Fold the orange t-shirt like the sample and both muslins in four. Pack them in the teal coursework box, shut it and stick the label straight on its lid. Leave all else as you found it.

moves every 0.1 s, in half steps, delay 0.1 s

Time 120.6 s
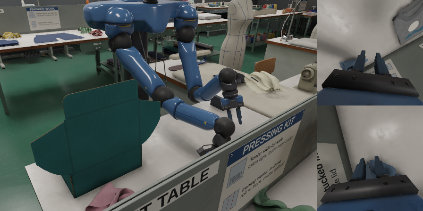C528 R558673413490593466441522578028e510616492 L597649490525591468595471492030e560646566

R498518500
R500516502
R500514502
R500510500
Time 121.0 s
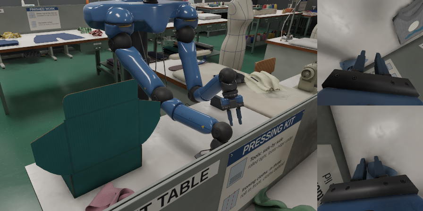C528 R558677413492594467441522578025e509616491 L597649490525591468595471492030e560646566

hold
hold
R500500500500500500495
hold
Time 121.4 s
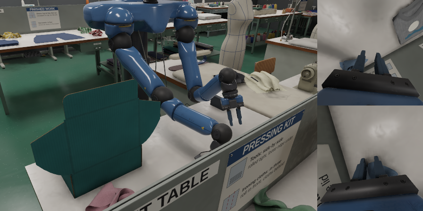C528 R558679413492594467441522578025e509616491 L597649490525591468595471492030e560646566

hold
hold
hold
hold
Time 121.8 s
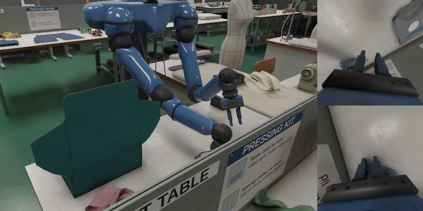C528 R558679413492594467441522578020e509616491 L597649490525591468595471492030e560646566

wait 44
R500500502500500500493
hold
R500500500500500500490
R500502500500500500495
hold
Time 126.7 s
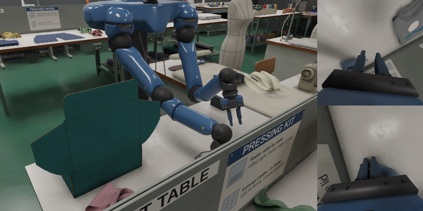C528 R558679413492594467441522578010e509616491 L597649490525591468595471492030e560646566

hold
R498502500500500500497
hold
R500500500500500500506
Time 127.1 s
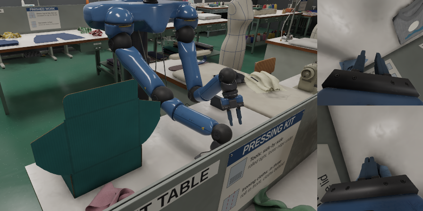C528 R558679413492594467441522578002e509616491 L597649490525591468595471492030e560646566

hold
R500500500500500500504
hold
R500500500500500500494
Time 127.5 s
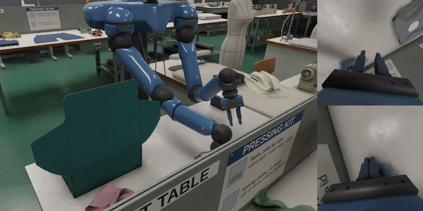C528 R558679413492594467441522578005e509616491 L597649490525591468595471492030e560646566

hold
hold
hold
R500486504500500498500 L501500508498504500500
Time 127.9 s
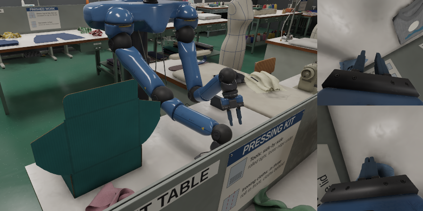C528 R558679413492594467441522578001e509616491 L597649490525591468595471492030e560646566

R503472508 L502502514496508500500
R503468512500498498500 L502502518496510500500
R505464511500498496500 L502502518496510500500
R508460515499500494500 L504502520494512503500
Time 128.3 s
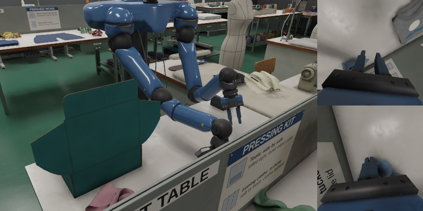C528 R559674414494594467441523577001e508619492 L597649492522591464595472487030e561648569

R511454521499500494500 L509504521495516505500
R515452524499498492500 L513506523495516505500
R515452526499498492500 L513506523495516505500
R515450524499498492500 L511506525495516505500
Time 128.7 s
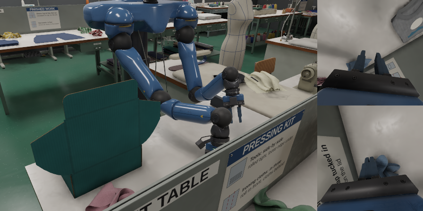C528 R562664419500594466442527577001e507623495 L599650497515590458594474477030e562650574

R515450524499498492500 L511506525495518505500
R510448531497498488500 L515508526493520507500
R507446539494498487500 L520510530493522507500
R505444544492496487500 L522510531493524507500
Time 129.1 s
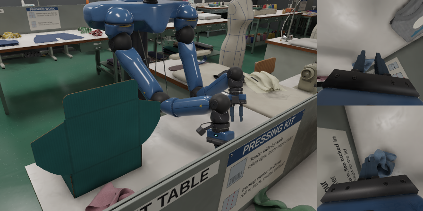C528 R564652425508593464443534575001e507626498 L602652503504588452591476465030e565652580

R505442544492496485500 L522510533493524509500
R505444542492498485500 L524512533493522509500
R507448537492498487500 L522510530493522507500
R505468524 L512506519495514505500
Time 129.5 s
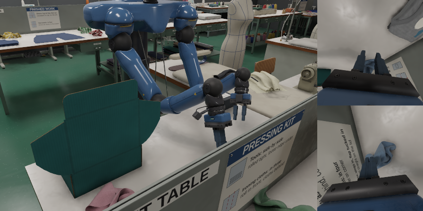C528 R566640435519589459446545571001e505632503 L608655510490585448584479451030e569653585

R501490508500500498500
hold
hold
hold
